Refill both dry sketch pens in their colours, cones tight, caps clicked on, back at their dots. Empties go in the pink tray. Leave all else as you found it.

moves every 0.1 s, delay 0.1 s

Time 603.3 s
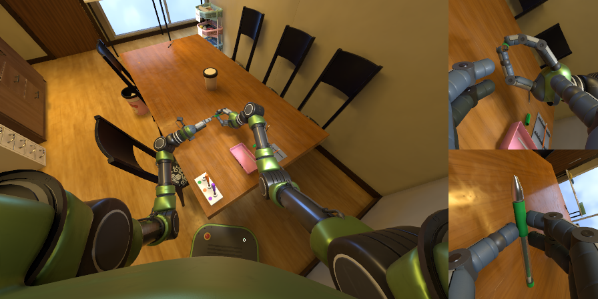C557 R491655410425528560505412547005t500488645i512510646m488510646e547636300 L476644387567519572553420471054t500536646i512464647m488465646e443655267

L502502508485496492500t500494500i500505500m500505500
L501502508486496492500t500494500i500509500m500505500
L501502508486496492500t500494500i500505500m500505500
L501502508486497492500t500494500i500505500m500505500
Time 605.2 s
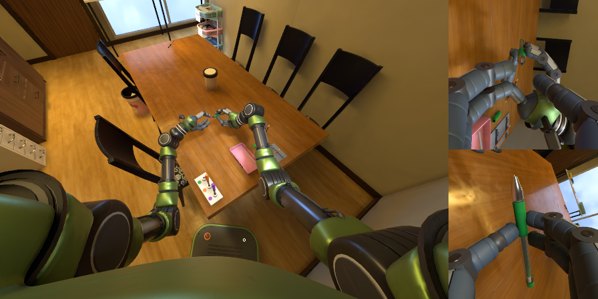C557 R491655410425528560505412547005t500488645i512510646m488510646e547636300 L477647396567535566531407518019t500519646i512483646m488483646e444655270

L515507512500501500500
L516508513
L515507513
L511505510
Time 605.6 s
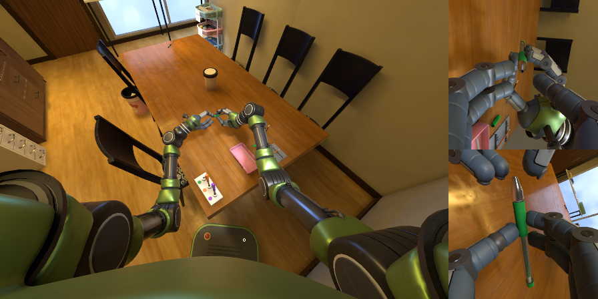C557 R491655410425528560505412547005t500488645i512510646m488510646e547636300 L481650399567535565531407518019t500519646i512483646m488483646e444654274

L508503506t500495500i500504500m500504500
Li500505500m500505500
Lt500494500
Lt500494500i500505500m500505500
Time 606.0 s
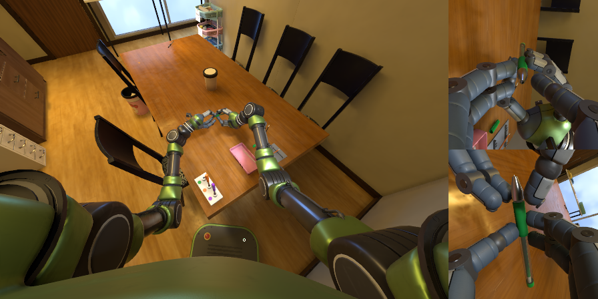C557 R491655410425528560505412547005t500488645i512510646m488510646e547636299 L484651402567535565531407518013t500515646i512485647m488485647e445653276

Lt500494500i500505500m500505500
Lt500494500i500505500m500505500
Lt500499500i500500499m500505500
Lt500500499i500500499m500505500
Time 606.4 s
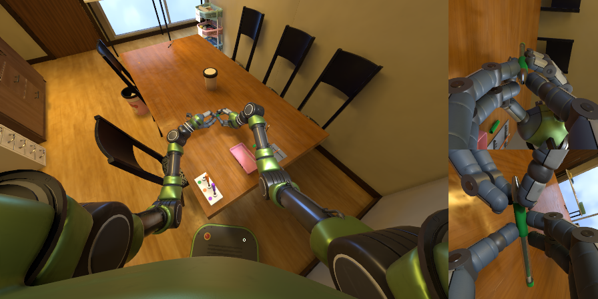C557 R491655410425528560505412547005t500488645i512510646m488510646e547636300 L484651402567535565531407518004t500510646i512488647m488491647e445653276

R500499499 Lt500495498i500505498m500501499
Lt500493497i500507498m500501498
Lm500500499
Lt500495498
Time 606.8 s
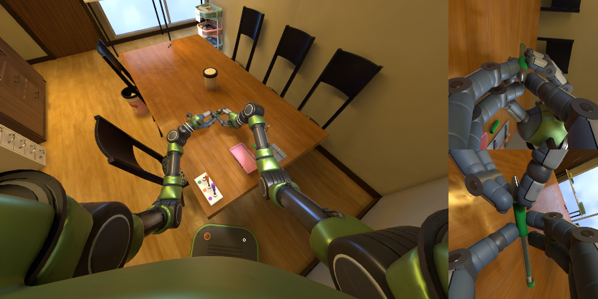C557 R491655410425528560505412547005t500488645i512510646m488510646e547636300 L484651402567535565531407518001t500509646i512488647m488494646e445653276

L501500500501501502500
L501500500509505509500
L500501499518510518500
L500502499530515529500
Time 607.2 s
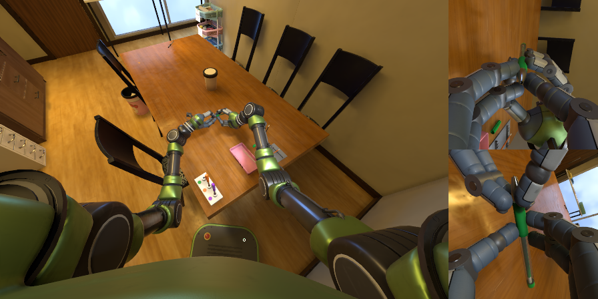C557 R491655410425528560505412547005t500488645i512510646m488510646e547636300 L484651403567535565534407515000t500508645i512488647m488494646e445653277

L499502499539520537500
L498502500544523542500
L498502500546525544500
L498501500546525545500
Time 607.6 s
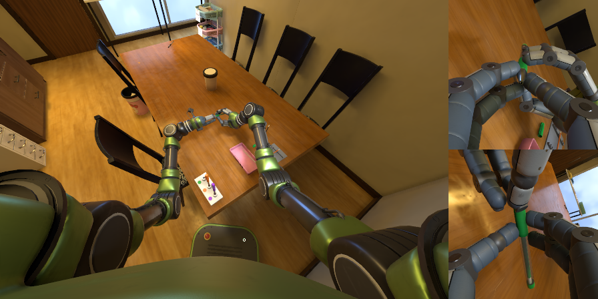C557 R491655410425528560505412547005t500488645i512510646m488510646e547636300 L484652403567535566565429472000t500508645i512488647m488494646e443650285

L498501501546525546500
L498500501546525546500
L498499501546525546500
L498498502546525545500
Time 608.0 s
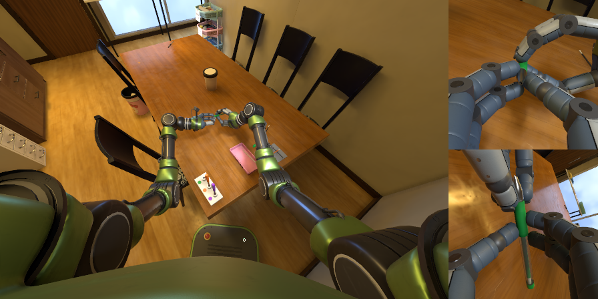C557 R491655410425528560505412547005t500488645i512510646m488510646e547636299 L483653403567535566571495430000t500508645i512488647m488494646e442646293

L498498502546525545500
L499497502546524545500
L500497502546524545500
L500497501546524546500
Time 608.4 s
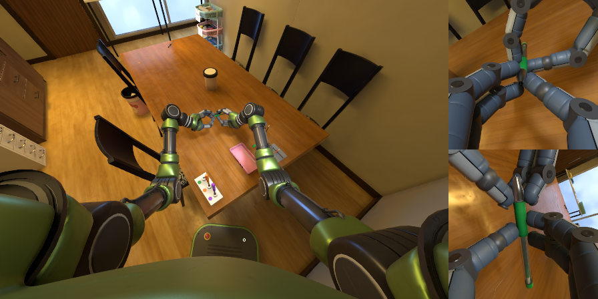C557 R491655410425528560505412547005t500488645i512510646m488510646e547636299 L482653404567534565535563431000t500508645i512488647m488494646e444645296

L500496501547524546500
L500496501547524546500
L501496500547524546500
L502496500547524546500
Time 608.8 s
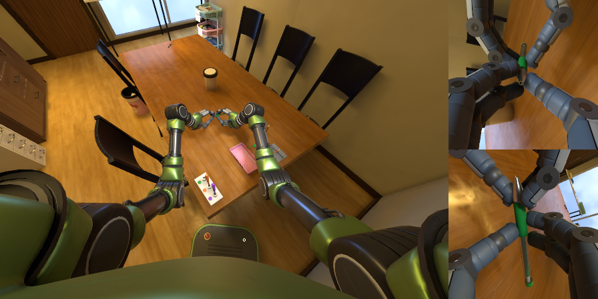C557 R493655413425528560505412547005t500488645i512510646m488510646e548636303 L484653408568535565477594474000t500508645i512488647m488494646e448648296

L502496499547524545500
L503496498547524545500
L503497498547524545500
L503497497547524545500
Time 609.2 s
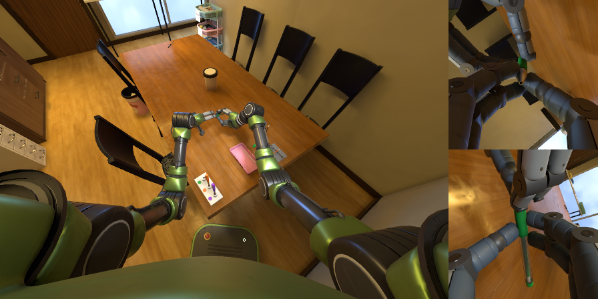C557 R493655413425528560505412547005t500488645i512510646m488510646e548636303 L484651409568535564434567534000t500508645i512488647m488494646e450652287

L503498497546523544500
L503498497542520539500
L502499497535516532500t500497499i500505498
L501499498523510520500t500499500i500502500
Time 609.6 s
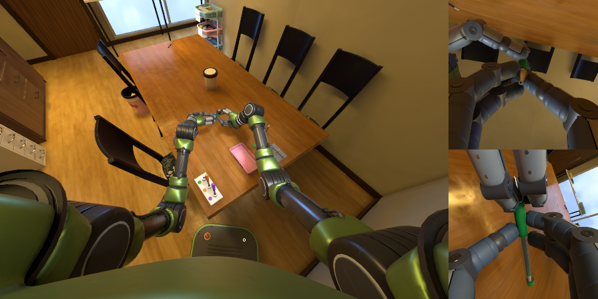C557 R491655410425528560505412547005t500488645i512510646m488510646e547636300 L483650405568536564430502572000t500508645i512488647m488494646e449654273

Lt500501500i500499500m500499500
Lt500502500i500498500m500497500
Lt500503500i500497500m500496500
Lt500504500i500496500m500495500
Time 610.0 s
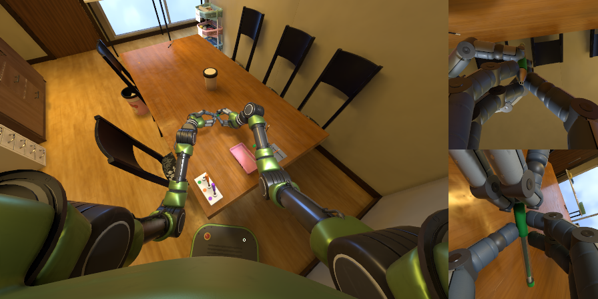C557 R491655410425528560505412547005t500488645i512510646m488510646e547636300 L484650404567535566439476575002t500509646i512487647m488493645e448655270

Lt500508500i500494500m500492501
Li500497499m500493501
Li500499499
hold
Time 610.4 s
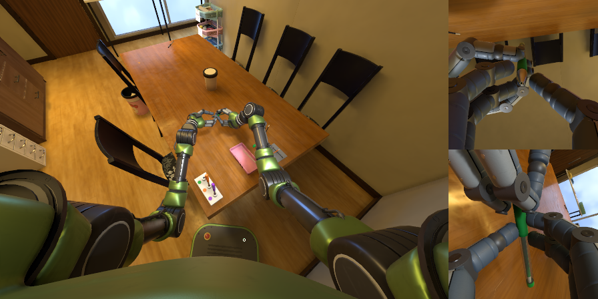C557 R491655410425528560505412547005t500488645i512510646m488510646e547636300 L484650404567535566439476575015t500516646i512482647m488486646e448655270

L500499499498500499500m500498500
L500499499490496491500
L499499500480490480500
L499500501467483468500
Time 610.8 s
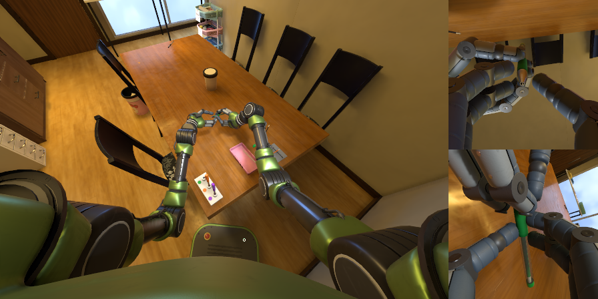C557 R491655410425528560505412547005t500488645i512510646m488510646e547636300 L484650404567535565438480576018t500518646i512483646m488483646e448655271

L498501501457478459500
L497501501452474454500
L496501501449473453500
L497502500448473452500
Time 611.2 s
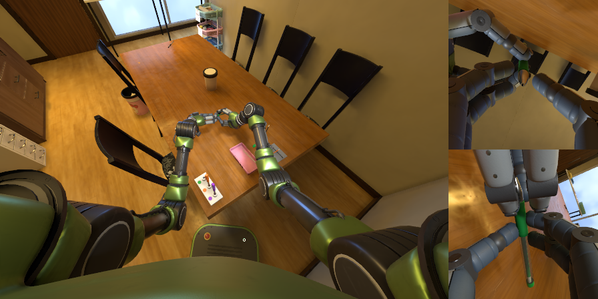C557 R491655410425528560505412547005t500488645i512510646m488510646e547636300 L483651405568534565427539556018t500518646i512483646m488483646e449653277

L498502499448474452500
L498503498448474452500
L499502497449475452500
L499502497449475451500
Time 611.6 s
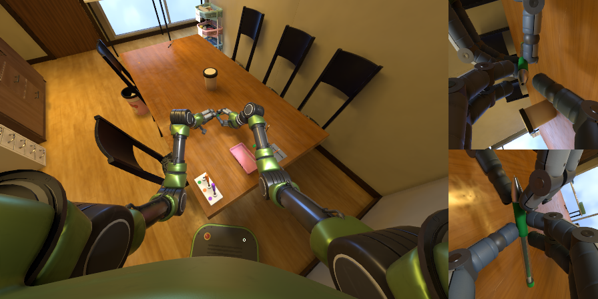C557 R493655413425528560505412547005t500488645i512510646m488510646e548636303 L484652409568534565457590497018t500518646i512483646m488483646e449649292

L500502496449475451500
L501502496448474451500
L501502496448474451500
L502501496449474451500
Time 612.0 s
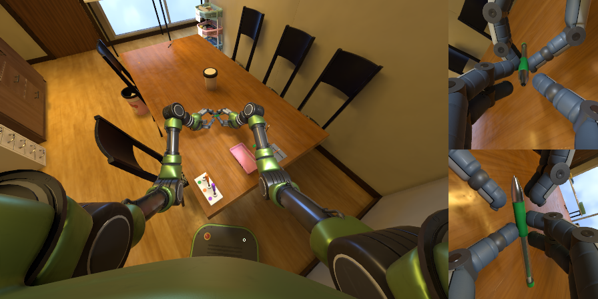C557 R491655409425528560505412547005t500488645i512510646m488510646e547636299 L482653404567534566519578440018t500518646i512483646m488483646e445645295

L502500495449475451500
L503499495449475451500
L503498496449474450500
L503498496449474450500
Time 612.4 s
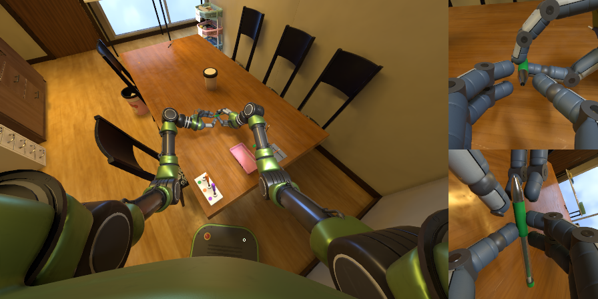C557 R491655409425528560505412547005t500488645i512510646m488510646e547636299 L483653403567535565567510426018t500518646i512483646m488483646e442646294

L503497496449473450500
L503496497450474450500
L503496498451474452500
L502496498456477457500
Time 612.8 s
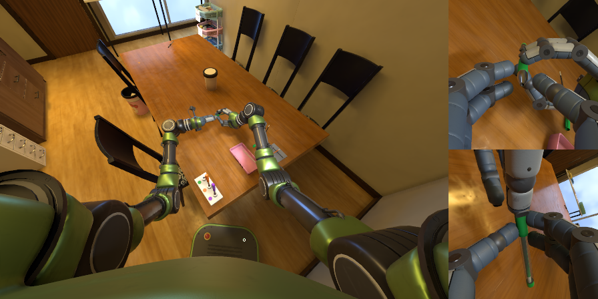C557 R491655409425528560505412547005t500488645i512510646m488510646e547636299 L484652403567536565568435466018t500518646i512483646m488483646e443650286

L502497498464481464500
L501497498477487477500
Rt500515493i500486494 L500498499489493488500
hold
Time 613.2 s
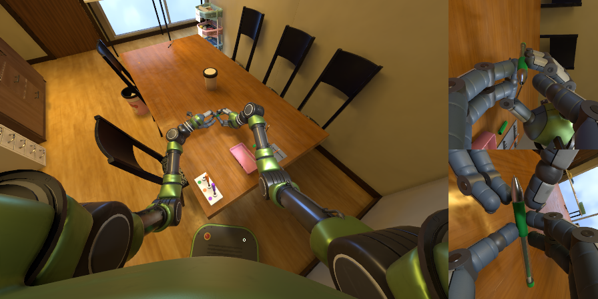C557 R491655410425528560505412547005t500488645i512510646m488510646e547636300 L484652403568536565535407515018t500518646i512483646m488483646e445653277

hold
hold
L501500499
Lt500496500i500504500m500504500
L501500499t500495500
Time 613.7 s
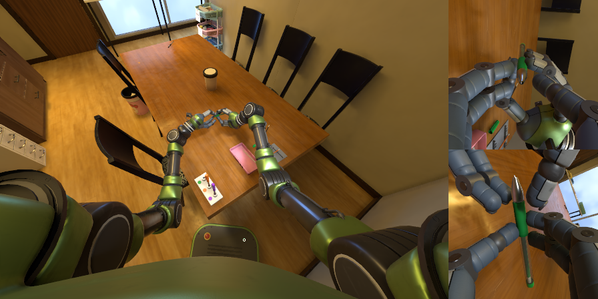C557 R491655410425528560505412547005t500488645i512510646m488510646e547636300 L484651403567535565531407518018t500518646i512483646m488483646e445653276

L501500499t500495500i500504500m500505500
Lt500495500i500505500m500505500
Lt500495500m500505500
Lt500495500i500505500m500505500
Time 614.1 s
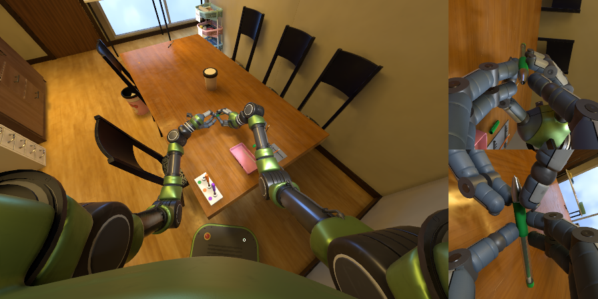C557 R491655410425528560505412547005t500488645i512510646m488510646e547636300 L484652403567535565531407518008t500513646i512487646m488488646e445653276

Lt500497500i500500499m500505500
Lt500500499i500500499m500505500
Lt500497499i500503499m500501500
Lt500494498i500506499m500502499
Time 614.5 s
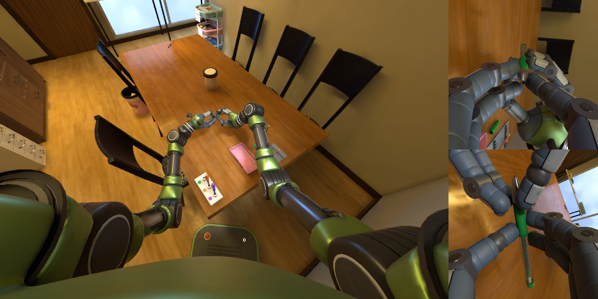C557 R491655410425528560505412547005t500488645i512510646m488510646e547636300 L484652403567535565531407518003t500510646i512488647m488493647e445653276

L500499499502501501500t500492497i500507498m500502498
L500500499509505509500i500507498
L500500499519510518500i500508498m500502499
L500501499530516529500
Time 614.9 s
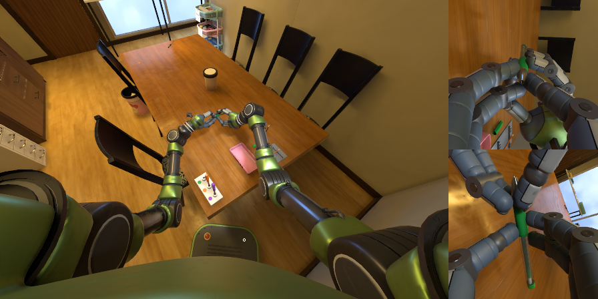C557 R491655410425528560505412547005t500488645i512510646m488510646e547636300 L484652403567535565536408513000t500508645i512488647m488496645e445653277

L499502499539520537500t500495498i500508497
L498502499544523542500
L498502499546525544500
L498501500546525545500
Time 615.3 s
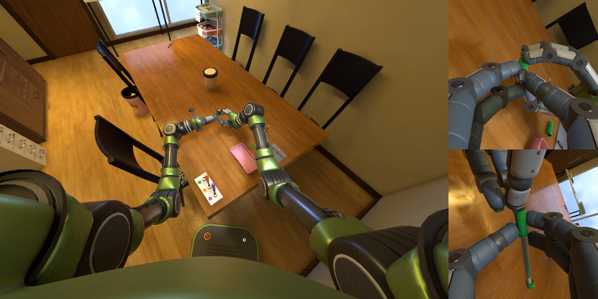C557 R491655410425528560505412547005t500488645i512510646m488510646e547636300 L484653403567535566568435465000t500507645i512488647m488496645e443650285

L498500500546525545500
L498500501546525545500
L498500501546525545500
L498499502547525545500
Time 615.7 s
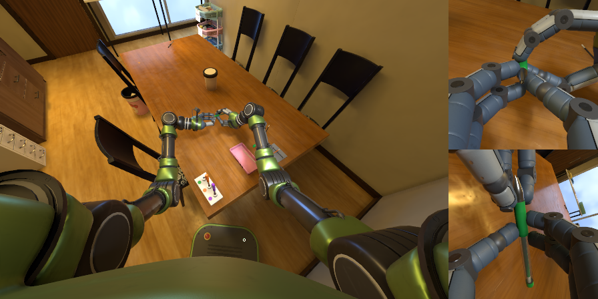C557 R491655409425528560505412547005t500488645i512510646m488510646e547636299 L483653403567534566571494430000t500507645i512488647m488496645e442646293

L499498502547524546500
L499497502547524546500
L500497501546524546500
L499497501546524545500
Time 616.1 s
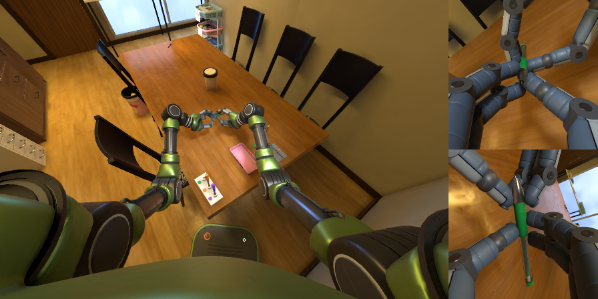C557 R491655409425528560505412547005t500488645i512510646m488510646e547636299 L482653404567534565528570435000t500507645i512488647m488496645e444645296

L500496501546524545500
L500496501547524545500
L501496500547524546500
L502496499547524546500
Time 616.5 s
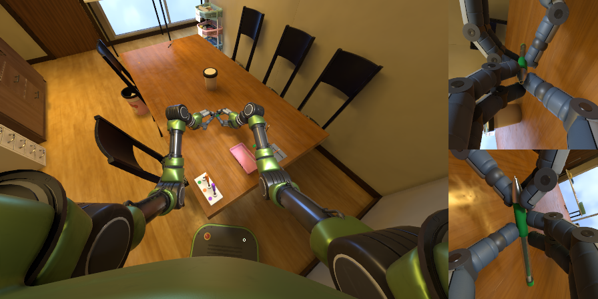C557 R491655409425528560505412547005t500488645i512510646m488510646e547636299 L482652405568534565471594481000t500507645i512488647m488496645e447647292

L502496499547523546500
L503496498548524545500i500509497
L503497498548524545500
L503497497548524545500
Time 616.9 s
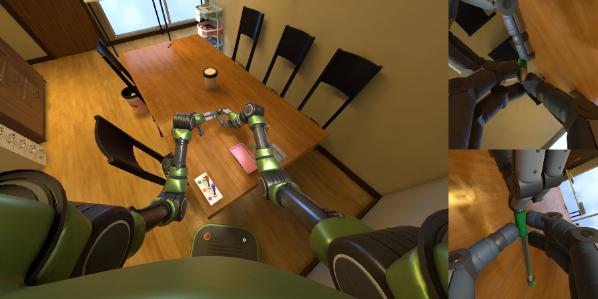C557 R491655410425528560505412547005t500488645i512510646m488510646e547636299 L483651405568535564431561540000t500507645i512488647m488496645e449651283

L503498497547523544500
L503498496542521539500
L502499497535517531500t500497499i500507497
L501500498523510519500t500499500i500502499
